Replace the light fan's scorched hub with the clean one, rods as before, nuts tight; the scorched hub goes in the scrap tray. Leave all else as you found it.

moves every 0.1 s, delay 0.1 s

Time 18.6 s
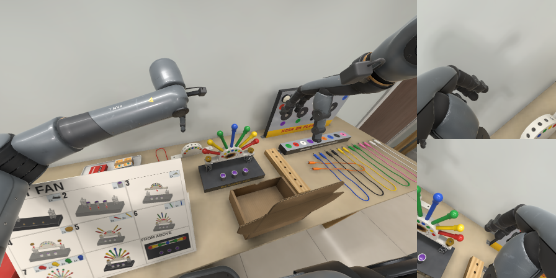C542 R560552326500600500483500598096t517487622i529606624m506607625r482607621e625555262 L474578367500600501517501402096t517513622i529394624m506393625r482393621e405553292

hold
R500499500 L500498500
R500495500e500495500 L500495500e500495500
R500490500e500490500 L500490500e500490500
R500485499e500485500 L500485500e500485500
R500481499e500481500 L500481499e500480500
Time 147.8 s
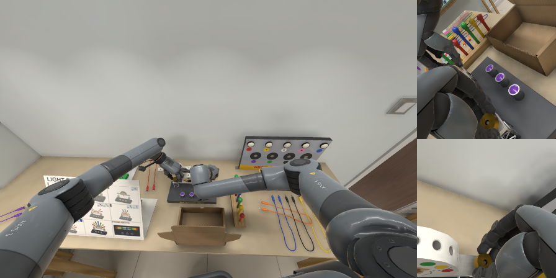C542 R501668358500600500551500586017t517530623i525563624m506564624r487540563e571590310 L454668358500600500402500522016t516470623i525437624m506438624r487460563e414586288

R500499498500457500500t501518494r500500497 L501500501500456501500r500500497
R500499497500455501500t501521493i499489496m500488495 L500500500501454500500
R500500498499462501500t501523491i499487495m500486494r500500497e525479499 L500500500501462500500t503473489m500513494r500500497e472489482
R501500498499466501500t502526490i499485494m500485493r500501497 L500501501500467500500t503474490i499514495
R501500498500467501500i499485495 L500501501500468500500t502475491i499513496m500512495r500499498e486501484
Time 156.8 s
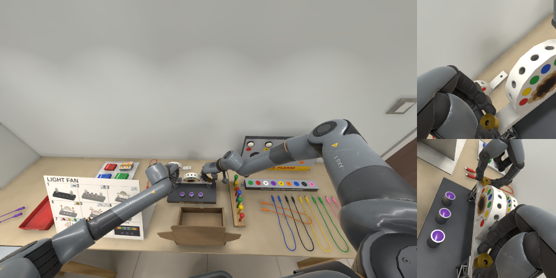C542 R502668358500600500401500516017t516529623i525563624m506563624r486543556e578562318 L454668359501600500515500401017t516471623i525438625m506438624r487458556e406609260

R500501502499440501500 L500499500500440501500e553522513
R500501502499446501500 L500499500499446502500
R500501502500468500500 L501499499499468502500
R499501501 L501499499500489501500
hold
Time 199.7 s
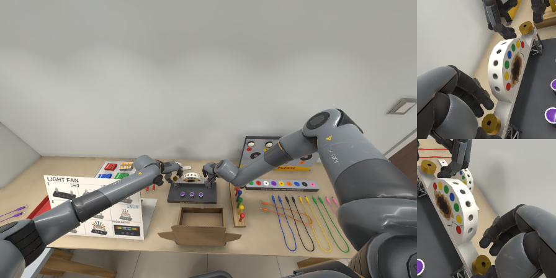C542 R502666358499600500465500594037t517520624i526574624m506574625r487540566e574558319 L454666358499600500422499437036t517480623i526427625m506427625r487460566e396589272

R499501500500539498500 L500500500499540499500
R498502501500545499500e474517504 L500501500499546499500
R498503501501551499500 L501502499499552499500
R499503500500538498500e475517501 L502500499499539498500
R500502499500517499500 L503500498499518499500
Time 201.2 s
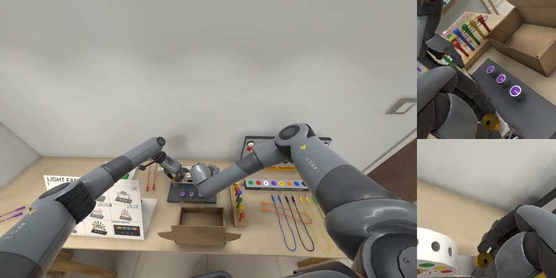C542 R502667358500600500552500586021t517528624i525566624m506565624r487540567e561567321 L454667358501600500403501523021t517474624i525436625m506435625r487460566e414587288

Rt502520493i499492498m500492497 Lt502483495i499508497m500506497r500500497
Rr500500497 Lt502479493i499510496m500508496
R501499502500493500500t502519494i499492498m500492497r500500497 L500500500500493500500t502481494m500507497r500500497
R501499502500472500500e516486500 L501500501500471501500t502481494i499511496m500508497r500500497
R501499501500454500500r500500497 L501499501500453501500i499511497
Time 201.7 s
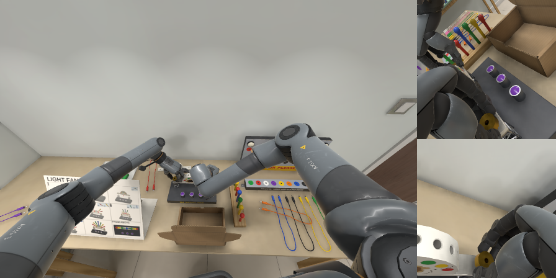C542 R501667358500600500548500588017t517530623i525564624m506564623r487540562e562567321 L454667358500600500402500519017t516471623i525437624m506437623r487460564e413588287

R501499501500451501500e528482497 L500499500501452501500t502482495m500507498r500500497
R501499501500455501500 L500500501501456500500t503481494m500508497r500500497e472503471
R501499501500458501500r500501497 L500500501500458500500e483513471
R501500501500459501500 L500500501501459500500r500499497
R500499502500460501500 L500499501501460500500
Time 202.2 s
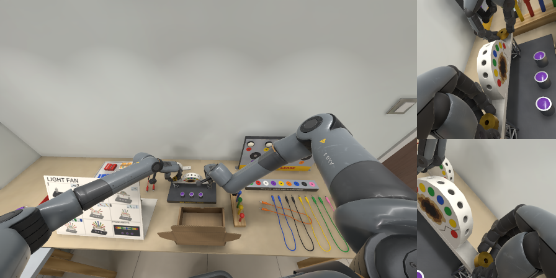C542 R501667358500600500468500595017t517530623i525564624m506563623r487541559e574559319 L454667358499600499420499440017t516471623i525437625m506437624r487459559e396591271

R500499502500456501500 L501499501500457500500
R500500501500450501500m500493498r500501499 L501500501500450500500r500499499
R500500501500445500500 L501499501501445501500
R501500501499443500500 L501499501500442501500
R501500501499453501500 L500500500500452501500
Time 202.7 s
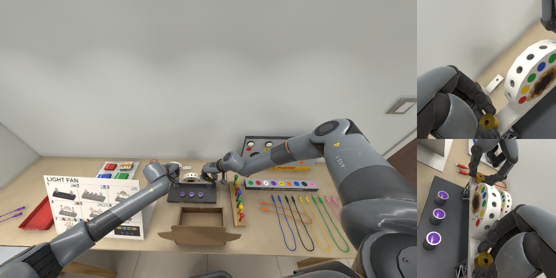C542 R502667358500600501403500526017t517530623i525564624m506563624r486542556e580564317 L454666359501600500504500400017t516471623i525438625m506437624r487458557e409612258

R500500501499476501500 L500501500500475501500
R499499501500493500500
R499498500 L499499499
R499497500 L499497499t504483495m500507497r500499500
R499495501 L500496500t503487496i499508497m500505498
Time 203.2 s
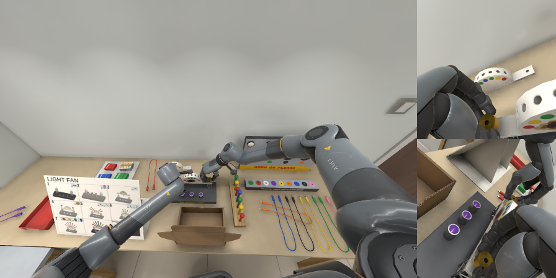C542 R502667358500600500400500494017t517530623i525564624m506564624r486542556e578565317 L454666359501600501536500407017t516471623i525437625m506437624r486458557e415615258

R499494501 L500496500
R500496500
Lt502487497
hold
hold
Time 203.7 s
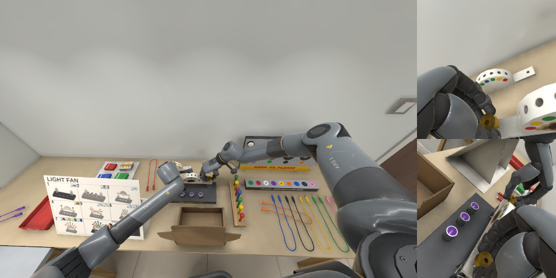C542 R502665358500600500400500494017t517531623i525565624m506564624r486542556e578564317 L454665358500600500536500407018t517471623i525437624m506438624r486457557e415615258

hold
hold
R500500498
hold
hold
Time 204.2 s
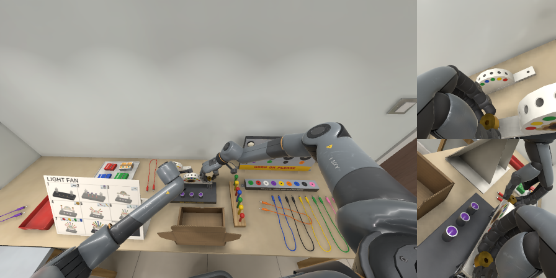C542 R502665358500600500400500494017t517531623i525565624m506564624r486542556e578564317 L454665358500600500536500407018t517471623i525437624m506438624r486457557e415615258

hold
R500493500 L500495500
R500488499500501500500 L500490499
R502488494500506500500 L498489494500503500500
R504492488500513501500 L495491488500507500500
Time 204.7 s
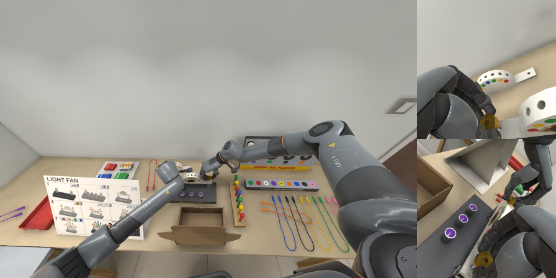C542 R502662357500600500400500496017t517531623i525565624m506564624r486542556e580560317 L454662358500600500536500407018t517471623i525437624m506438624r486457557e414615257

R505496483501519501500 L493496481500512500500
R506500480501523500500 L491502475499515500500
R506502477501526501500 L490508471499517500500
R506504476502528501500 L489514472500517499500t502485496i499509498
R506512476502528501500t502518494i499491497m500492496r500501500 L492523478500513499500t502486496i499508498
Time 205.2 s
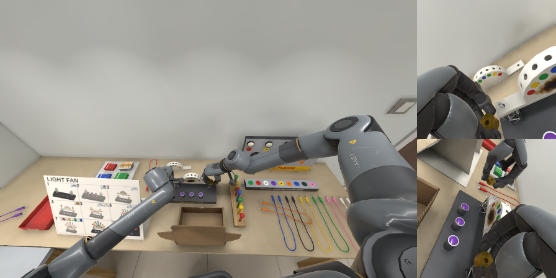C542 R505662347499600502407498536017t517531623i525565624m506564624r486542556e590556312 L450663346500600500511500401018t517471623i525437624m506438624r486457557e401612245

R506521478501526501500 L495529486499508500500
R505530486501517500500e501527496 L498530493499504500500e500501495
R503535494501508500500e495530498 L500528498
R501533498 L500524500
R499527499 L500520500
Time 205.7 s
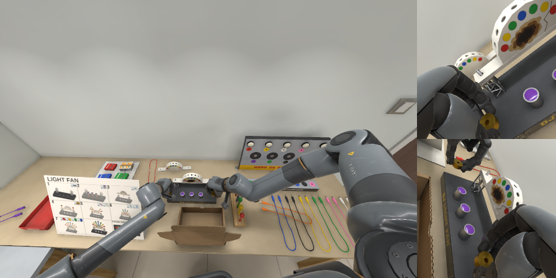C542 R508676340499600504424496565017t517531623i525564624m506564624r486543556e590569310 L448678340500600499500499400017t517471623i525437625m506437624r486457557e401613241

R499520500 L500515500
R500515499 L500511499
R501508499 L501505499
hold
Lt501484495i499510497
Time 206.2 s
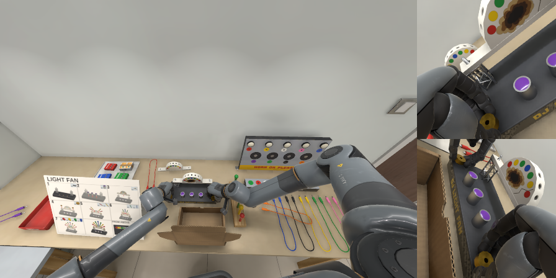C542 R507684340499600504423496564017t517531623i525564624m506564624r486543556e589576309 L448684341500600499500499400017t517471623i525437625m506437624r486457557e403614241

Lt501486496i499509497
Lt502484495i499510497m500506498
Lt503482494i499511496m500507497
R500500501 Lt503481494i499512496m500508497
R499500501
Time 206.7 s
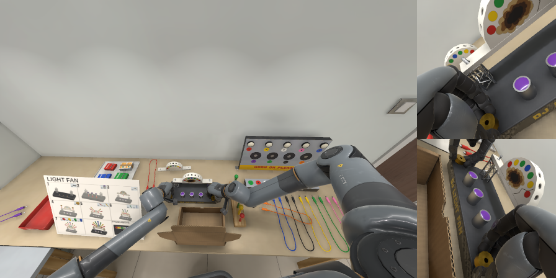C542 R508684340499600504423496564017t517531623i525564624m506564624r486543556e590576309 L448684341500600499500499400017t516471623i525437625m506437624r486457557e403614241

L499501500t502487497i499509498m500505499
Lt502485496i499510497m500506498
Lt503483495m500507497
Lt503480494i499511496m500508497
hold
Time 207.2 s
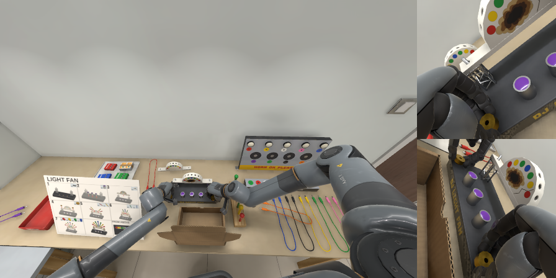C542 R507684340499600504423496564017t517531623i525564624m506564624r486543556e589576309 L448684341500600499500499400017t516471623i525438625m506437624r486457557e403614241

hold
Rt501509498i500496499m500496499 Lt502490497i500506498m500504498
Rt499500500i500499500m500499500 Lt500501500i500500501m500500499
Rt500499500i500501500m500501500 Lt500501500i500499500m500499500
Rt500499500i500502500m500502500 Lt500501500i500498500m500498500
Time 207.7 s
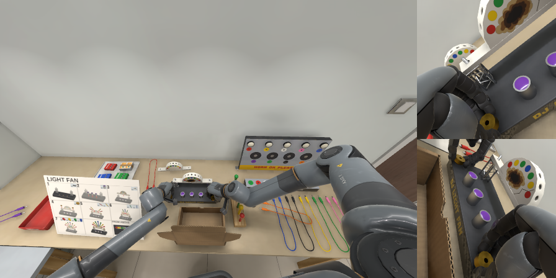C542 R507684340499600504423496564019t517529623i525565624m506564624r486543556e589576309 L448684341500600499500499400019t516473623i525437625m506437624r486457557e403614241

Rt500499500i500502500m500502500 Lt500501500i500497500m500497501
Rt500498500i500503500m500503500 Lt500502500i500497500m500497500
Rt500489500i501509500m500509500r500498504 Lt500508500i501488500m500491500r500502504
Rt500488500i501510500m500510500r500497506 Lt501511500i502483500m500489500r500503506
Rt500491500i501507500r500498507 Lt501508500i502482499r500503507
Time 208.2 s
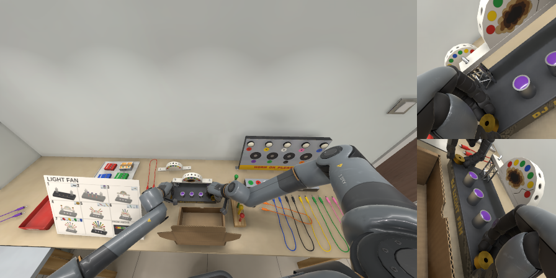C542 R507684340499600504423496564032t517523624i526572624m506571624r487542558e589576309 L448684341500600499500499400030t516478624i525432624m506430624r487458558e403614241

Rr500499506 Li501487499r500501506
Rr500500504 Li501492499r500500504
Rr500500503 Li500501501
R500499500 Li499506501m500498501
Li499507501r500500501
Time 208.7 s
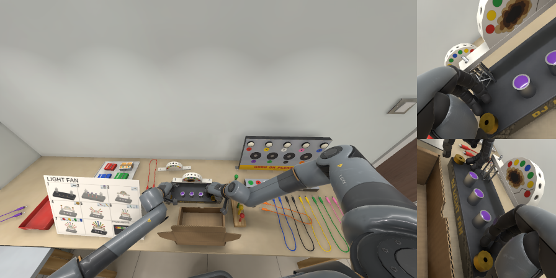C542 R507684340499600504423496564043t517517623i526576624m506577624r487540566e589576309 L448684341500600499500499400047t517484623i527416624m506424624r487460566e403614241

L500500500i499507500
Li500505500
R500498500 L500499500
R500497500 L500498500i500500501
R500491500 L500492500i500499500
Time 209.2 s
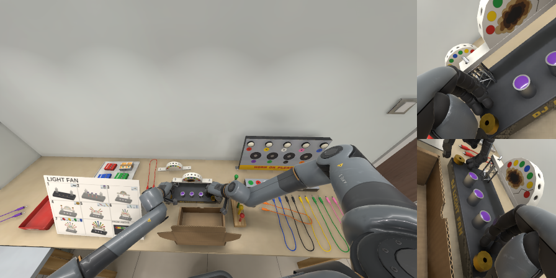C542 R507684340499600504423496564043t517517623i526576624m506577624r487540566e589575309 L448683340500600499500499400044t517484623i526425624m506423625r487460567e403614241

R500481499 L500482500t500499500
R500471502500501500500e503472506 L500471500
R499463508499503500500e500465508 L499462501
R497457515499505500500e498460508 L500455502
R496454521499507499500e494456508 L503450502e494494504
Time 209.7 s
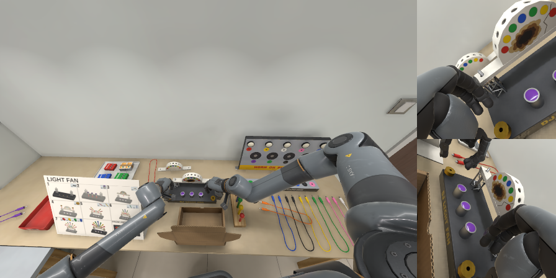C542 R507669342498600504425496567043t517517624i526576624m506577624r487540566e590560312 L448669341500600499500499400044t517483623i526424624m506423625r487460567e398610241

R496452525499508499500e492454506 L512453507500501500500e494490516
R496450525499507499500e489452504 L526462515
R496451525499507499500 L537476522500501500500
R496451526499508500500e492461497 L545490526500501500500
R496452525499508500500e497469494 L544498525500501501500
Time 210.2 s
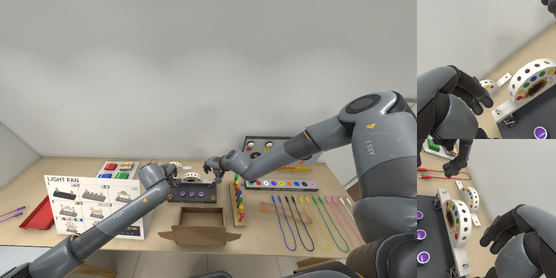C542 R505642355499600503436498576043t517517624i526576624m506577624r487540566e586536313 L460650348500600499499499400044t517483623i526424624m506423625r487460567e404610256

R496451525499508499500e499474493 L540499522501502500500
R496452523499507499500e499478493 L530502516
R495457521499507499500e495477494 L519509510
R496463518499506499500e491477495 L510509506
R496470515500505500500e491478495 L503505502
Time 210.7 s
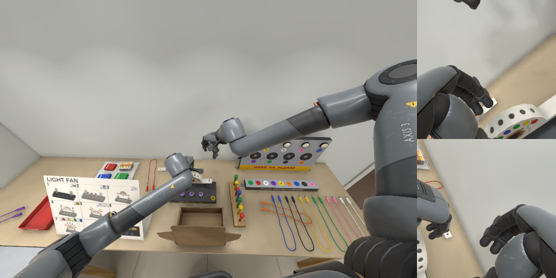C542 R502617367500600500447499585043t517517624i526576624m506577624r487540566e584523309 L477652357500600500497500400044t517483623i526424624m506423625r487460567e415611266

R498481510500504500500e493486497 L500501500
R500492504e497495499
hold
R500500500
hold
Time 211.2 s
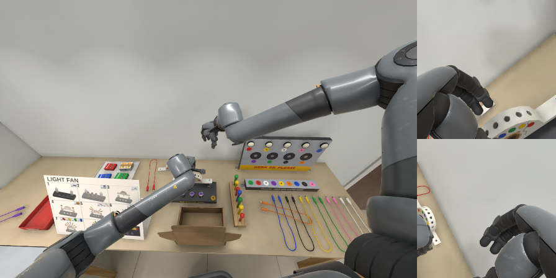C542 R502610371500600500450500587043t517517624i526576624m506577624r487540566e582519308 L477653358500600500497500400044t517483623i526424624m506423625r487460567e415611266

L499507501t500495500i500505500m500506500
L500518502500501501500t500489500i499511500m500512500
L501522502t500488500i499511500m500513500
L501518501t500489500i499511500m500512499
L500512500t500494500i500505500m500506499
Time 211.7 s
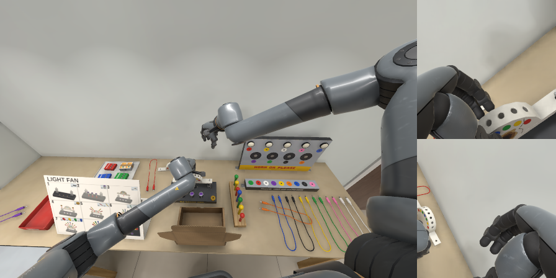C542 R501610371500600500450500587043t517517624i526576624m506577624r487540566e582519308 L477660359499600500496500400024t517474624i525434625m506434625r487460567e417612265

Lt501493498i500502499m500504498
R500500500 L499504499t503476491i499509496m500510495r500500498
Lt505461482i499517493m500517491r500500497
Lt506459479i498520492m500520490
Lt506459480i498521492r500500497
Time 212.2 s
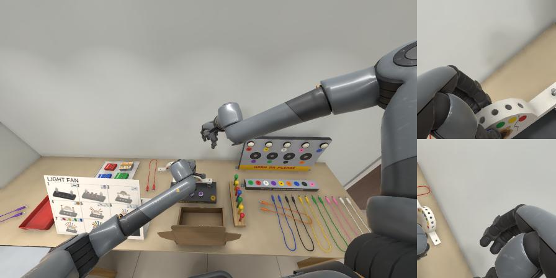C542 R502610371500600500450500587043t517517624i526576624m506577624r487540566e582519308 L478661359500600500496500400020t516472623i525436624m506436624r487460564e418612265

Lr500500497
Lm500521491
L499498500r500500497
L499491500
L499480501
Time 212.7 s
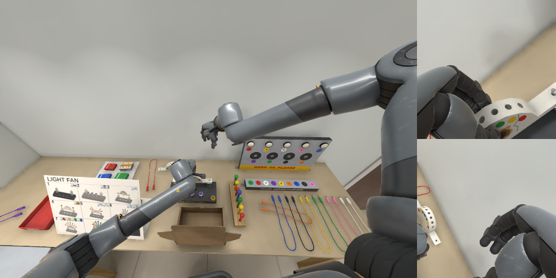C542 R502610371500600500450500587043t517517624i526576624m506577624r487540566e582519308 L477661358499600500496500400019t516471623i525435624m506436624r487460560e417612265

L499470500r500499498e493492506
L498461498
L497454498
L493451496r500499498
L489450494
